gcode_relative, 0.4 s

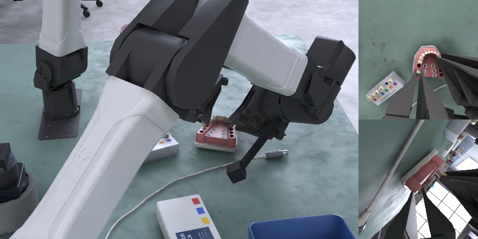R 364 151 890, -31 87 -39, -77 1 64, 16. L 312 149 910, 4 11 -99, 84 -54 -3, 8. Camera 195 -675 1359, 8 87 -48, 99 -11 -3

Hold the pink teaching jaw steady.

T1 G91 G1 X-0.8 Y-0.2 Z-0.1 A0.0 B0.0 C0.0 S15.5
T2 G91 G1 X-0.4 Y-0.3 Z-1.9 A0.1 B0.3 C0.1 S0.0
